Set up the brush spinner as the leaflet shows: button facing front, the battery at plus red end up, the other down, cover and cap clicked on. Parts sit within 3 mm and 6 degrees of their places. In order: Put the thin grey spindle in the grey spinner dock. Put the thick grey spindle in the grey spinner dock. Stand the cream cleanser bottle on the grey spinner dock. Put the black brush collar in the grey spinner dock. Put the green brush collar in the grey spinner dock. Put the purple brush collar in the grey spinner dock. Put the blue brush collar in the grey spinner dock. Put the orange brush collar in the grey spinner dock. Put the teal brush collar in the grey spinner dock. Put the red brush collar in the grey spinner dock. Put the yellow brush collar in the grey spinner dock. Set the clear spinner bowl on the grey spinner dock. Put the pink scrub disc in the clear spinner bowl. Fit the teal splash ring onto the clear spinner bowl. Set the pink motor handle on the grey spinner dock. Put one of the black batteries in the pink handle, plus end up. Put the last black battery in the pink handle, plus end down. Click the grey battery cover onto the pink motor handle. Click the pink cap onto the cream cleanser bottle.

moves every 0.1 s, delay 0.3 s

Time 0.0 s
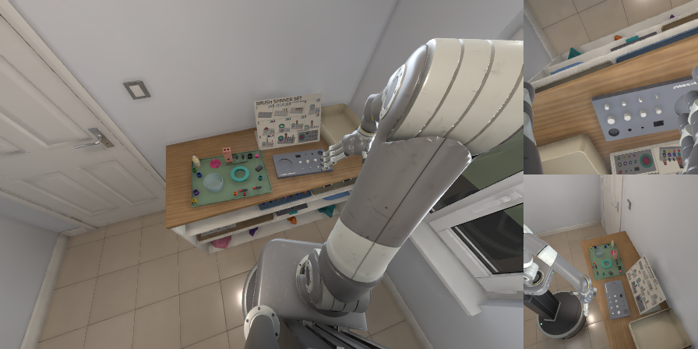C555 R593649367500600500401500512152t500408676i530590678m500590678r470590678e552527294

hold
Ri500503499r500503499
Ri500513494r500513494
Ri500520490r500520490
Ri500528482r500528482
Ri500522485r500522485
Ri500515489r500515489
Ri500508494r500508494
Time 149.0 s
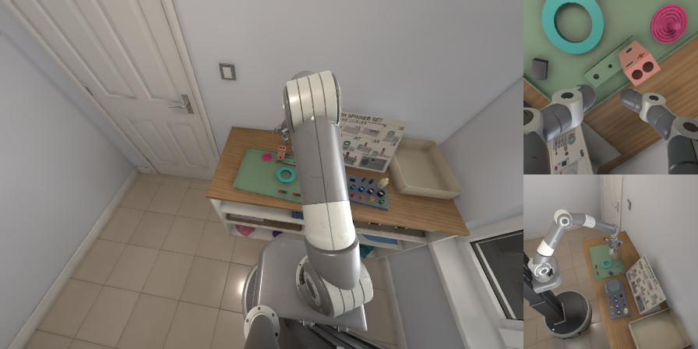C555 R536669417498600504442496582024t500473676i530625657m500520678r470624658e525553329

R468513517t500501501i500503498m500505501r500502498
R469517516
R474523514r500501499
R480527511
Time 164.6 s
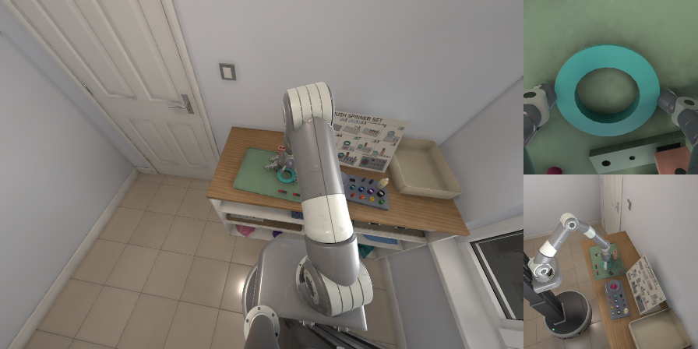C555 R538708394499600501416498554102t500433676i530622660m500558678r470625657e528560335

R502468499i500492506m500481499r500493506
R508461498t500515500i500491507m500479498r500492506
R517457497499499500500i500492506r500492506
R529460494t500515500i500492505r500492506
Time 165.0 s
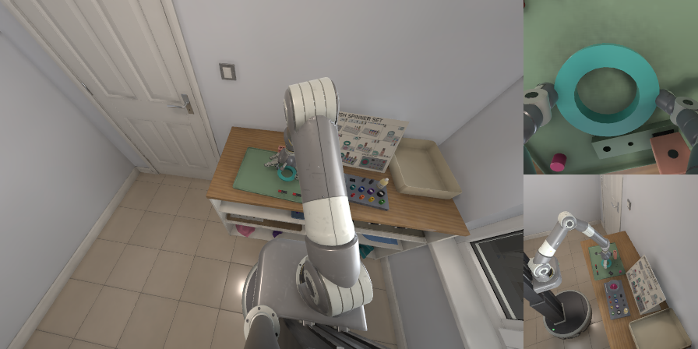C555 R538698394499600502416498554099t500434676i530617664m500556678r470619662e529553330

R539467492i500496503r500492505e516482483
R547477491i500498501r500492505e518488489
R551486490i500497502r500495503
R553494489i500499500r500494503
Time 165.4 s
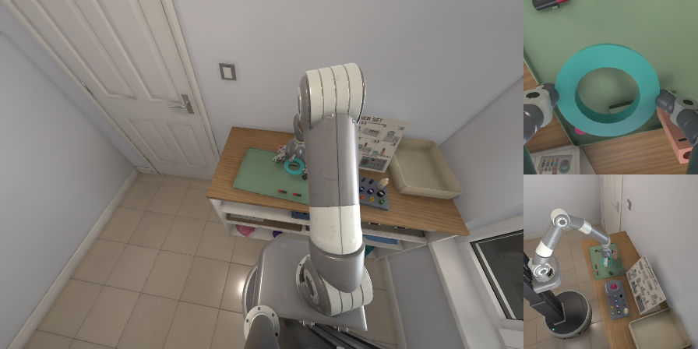C555 R550681392499600501415498553099t500435676i530607671m500556678r470610669e535543321

R553499489500499500500
R552504489
R552508489r500495502
R550511490499500499500
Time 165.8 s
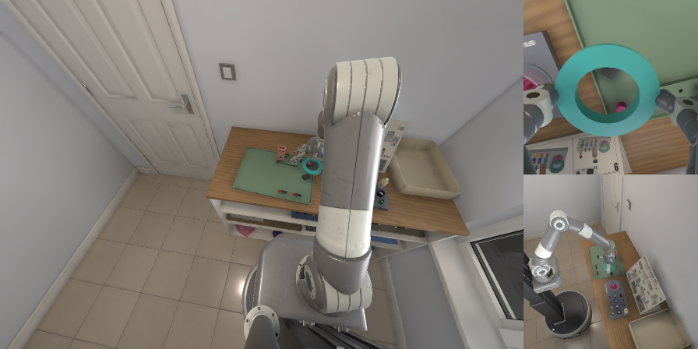C555 R573677387498600501415498553099t500435676i530602674m500556678r470602673e546541320

R547513491r500495502e521510509
R539514492e519511509
R529514494e516510507
R518513496e511508506
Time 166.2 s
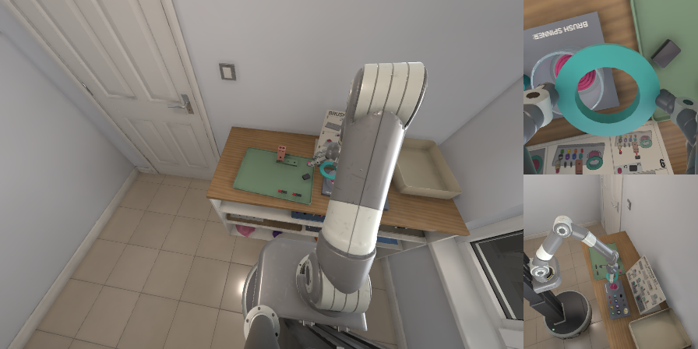C555 R595682383499600500415499552098t500435676i530602674m500557678r470597675e557545323

R509511498501499499500e506506505
R502506499
R500502499
hold
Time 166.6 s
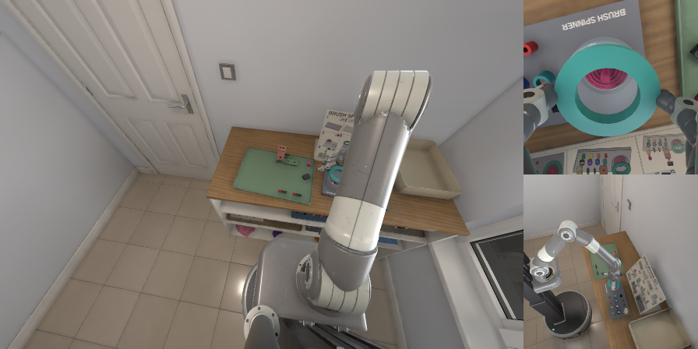C555 R605688381499600500414499552099t500435676i530602674m500557678r470595676e562548326

hold
hold
R500501500501500501500
R500502500502500501500
R500503500
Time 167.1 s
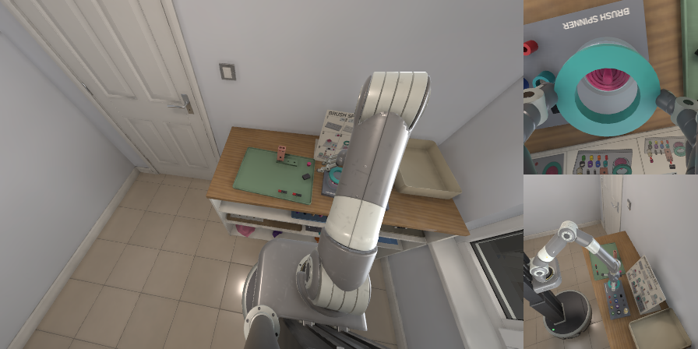C555 R605688381499600501414499552099t500435676i530602674m500557678r470595676e562548326

R500503500501500500500
R500503500
R500503500
R500504500
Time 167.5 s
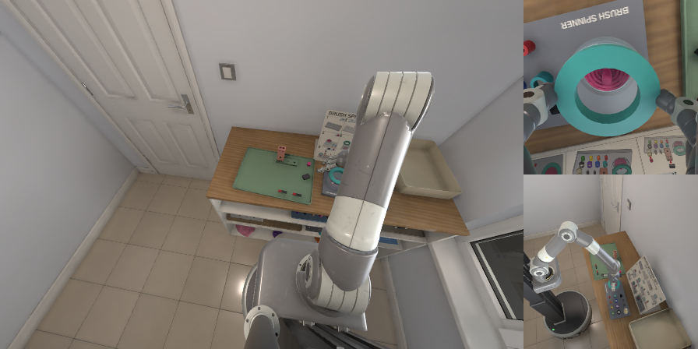C555 R605689381498600503414497552099t500435676i530602674m500557678r470595676e564548326

R499504500
R500504500
R500505500
hold
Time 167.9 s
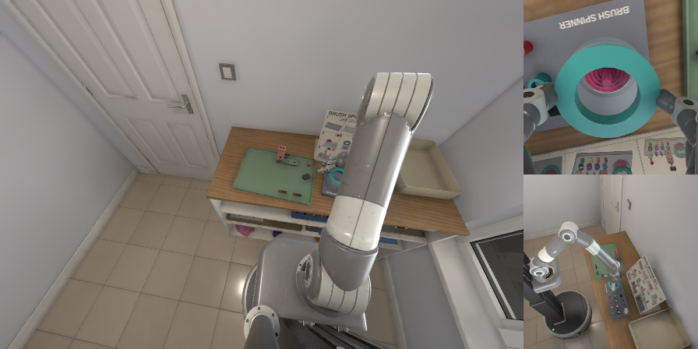C555 R605691381498600503414497552099t500435676i530602674m500557678r470595676e564549326

R500500500500500500500
hold
hold
hold
